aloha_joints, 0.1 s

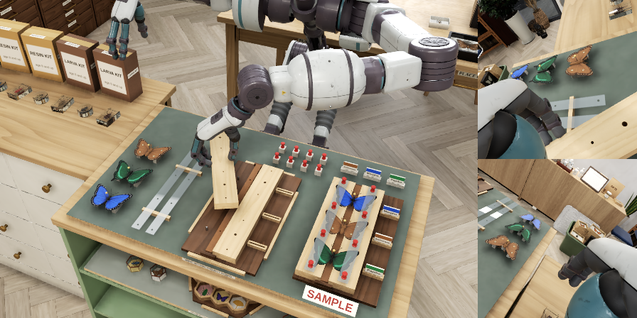R joints 35 86 37 130 87 -90 38, 541 -428 232, 0 0 -100, 100 0 0, 119, tips 21 -14 152, 30 130 154, 6 130 155. L joints 141 31 -100 95 103 -57 0, 775 -35 93, -6 10 -99, -46 88 12, 43, tips 20 -28 154, 33 -91 155, 9 -91 154. Torso joints 273. Base. Camera 1681 392 988, -69 -28 -67, -38 93 0
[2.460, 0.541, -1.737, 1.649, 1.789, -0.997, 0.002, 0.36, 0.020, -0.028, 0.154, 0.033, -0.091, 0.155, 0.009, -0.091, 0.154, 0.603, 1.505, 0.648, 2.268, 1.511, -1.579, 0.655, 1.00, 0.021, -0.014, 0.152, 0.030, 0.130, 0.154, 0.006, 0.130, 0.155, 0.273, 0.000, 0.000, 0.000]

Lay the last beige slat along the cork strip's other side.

[2.398, 0.519, -1.672, 1.510, 1.889, -1.072, -0.304, 0.24, 0.024, -0.058, 0.145, 0.032, -0.078, 0.152, 0.008, -0.081, 0.152, 0.602, 1.503, 0.647, 2.268, 1.509, -1.579, 0.655, 1.00, 0.021, -0.014, 0.152, 0.030, 0.130, 0.154, 0.006, 0.130, 0.155, 0.275, 0.000, 0.000, 0.000]
